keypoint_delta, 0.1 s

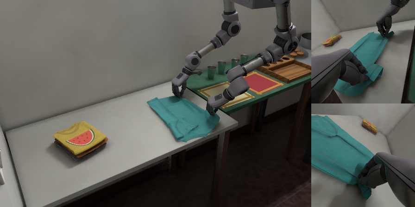R 130 874 1518, 2 100 -6, -88 -1 -48, 0, tips 13 40 125, 21 51 126, 5 52 126, -11 47 122, -28 49 110. L 293 853 1311, -1 98 22, 100 3 -8, 0, tips 14 -38 125, 21 -50 125, 5 -50 126, -11 -47 121, -28 -48 109. Base. Camera 1703, -1 52 85, 100 2 0

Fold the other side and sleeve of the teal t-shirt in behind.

R497497501502500498502500498t508541477i498478489m500486493r500500500l500500500 L491489489504495517504496518t508457475i498525487m500512493r500500500l500500500 B500500500
